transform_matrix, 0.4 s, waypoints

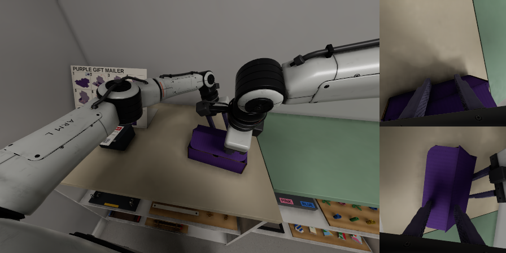R 452 -37 1012, 40 -3 -91, 91 -8 40, 52. L 614 -14 907, -2 -41 -91, -5 -91 41, 55. Base. Head 15 42. Camera 151 22 1331, 72 19 -67, 26 -97 0
right matrix: 0.085 0.911 0.403 0.452 0.996 -0.078 -0.032 -0.037 0.002 0.404 -0.915 1.012; gripper: 0.052
left matrix: 0.998 -0.052 -0.017 0.614 -0.055 -0.912 -0.406 -0.014 0.005 0.406 -0.914 0.907; gripper: 0.055
base: 0.000 0.000 0.000
head: 0.261 0.732

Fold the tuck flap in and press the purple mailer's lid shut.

right matrix: 0.085 0.903 0.420 0.472 0.996 -0.076 -0.036 -0.039 0.000 0.422 -0.907 0.996
left matrix: 0.997 -0.068 -0.026 0.610 -0.073 -0.911 -0.406 -0.019 0.003 0.407 -0.914 0.907
head: 0.260 0.732
